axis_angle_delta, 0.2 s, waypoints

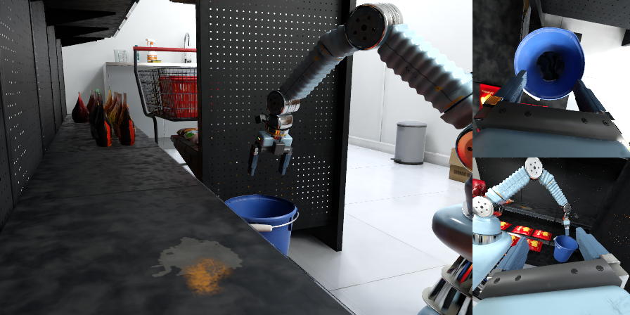R 464 -116 608, -11 99 -9, 92 14 37, 94. L 598 442 353, 33 6 -94, -1 -100 -6, 94. Camera -447 944 618, 92 -35 -19, -36 -93 0

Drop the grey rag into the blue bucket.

right position: 0.0 0.0 0.0; rotation: -0.23 -0.61 -0.76 0.1
left position: -0.7 -0.3 2.0; rotation: -0.28 0.95 -0.11 0.3
